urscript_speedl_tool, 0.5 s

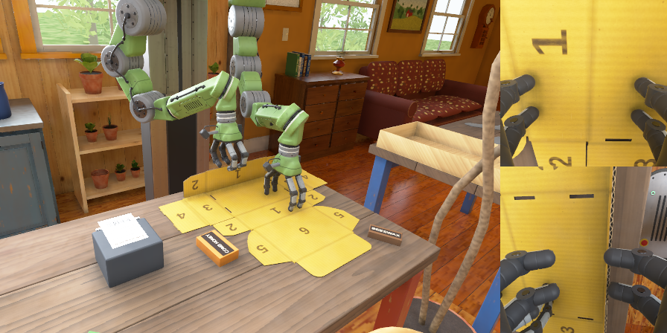R -36 455 977, 10 99 -13, -59 17 79, 42, tips 18 -32 130, 18 26 131, -18 31 131, -18 -32 130. L 139 521 927, 0 100 -1, -59 1 81, 97, tips 18 58 146, 18 -56 146, -18 -56 146, -18 60 145. Base. Camera 538, 3 41 91, 100 -7 0

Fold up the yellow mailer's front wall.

speedl(in_tool([0.007, 0.009, -0.011, 0.00, 0.00, 0.00]), a=5) # right
rq_move(159) # right
set_thumb([0.000, 0.000, 0.000]) # right
set_index([0.000, 0.011, 0.000]) # right
set_middle([0.000, 0.002, 0.000]) # right
set_ring([0.000, 0.000, 0.000]) # right
speedl(in_tool([0.000, 0.000, 0.000, 0.00, 0.00, 0.00]), a=5) # left
rq_move(58) # left
set_thumb([0.000, 0.000, 0.000]) # left
set_index([0.000, 0.000, 0.000]) # left
set_middle([0.000, 0.000, 0.000]) # left
set_ring([0.000, 0.000, 0.000]) # left
set_base([0.000, 0.000, 0.000])
